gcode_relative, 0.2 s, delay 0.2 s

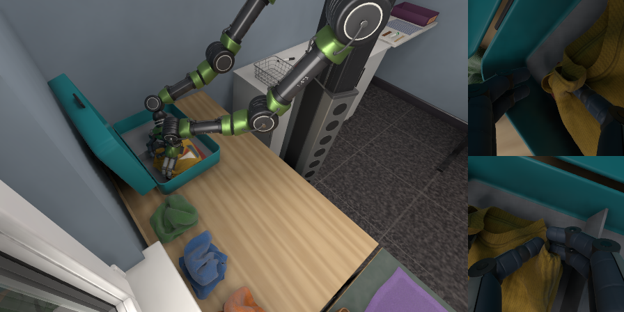R 659 -53 68, 45 33 -83, 73 -68 12, 2, tips 0 -10 138, 12 9 141, -12 9 141. L 614 58 69, 34 32 -88, -38 -81 -45, 49, tips 0 39 147, 12 -27 147, -12 -27 146. Base. Camera 566 734 942, -22 -60 -77, -95 31 3

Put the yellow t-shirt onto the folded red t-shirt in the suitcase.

T1 G91 G1 X-3.9 Y-1.9 Z13.7 A0.0 B-0.2 C0.0 S7.9
T1 M100 (thumb) 0.0 -1.4 1.0
T1 M100 (index) 0.0 1.1 1.0
T1 M100 (middle) 0.0 0.9 0.7
T2 G91 G1 X-3.6 Y-0.2 Z13.8 A-0.8 B-0.8 C-0.2 S40.2
T2 M100 (thumb) 0.0 -3.1 -1.5
